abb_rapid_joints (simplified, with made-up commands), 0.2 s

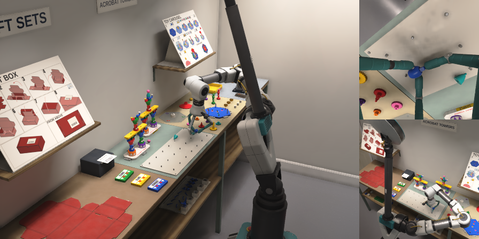R joints 131 61 -101 126 -85 93 -138, 474 -215 12, 11 -9 -99, 92 39 7, 21, tips 0 -17 167, 15 8 167, -15 8 167. Torso joints 128. Camera -229 1682 1002, 35 -84 -40, -92 -39 0
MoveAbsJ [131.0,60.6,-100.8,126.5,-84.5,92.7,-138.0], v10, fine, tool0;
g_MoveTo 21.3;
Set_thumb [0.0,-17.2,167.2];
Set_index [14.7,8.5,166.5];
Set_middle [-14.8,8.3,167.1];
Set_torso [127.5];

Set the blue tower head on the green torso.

MoveAbsJ [133.1,61.3,-98.8,127.4,-86.4,86.9,-129.7], v200, fine, tool0;
g_MoveTo 6.2;
Set_thumb [0.0,-14.5,166.2];
Set_index [12.5,7.1,166.1];
Set_middle [-11.8,6.6,165.3];
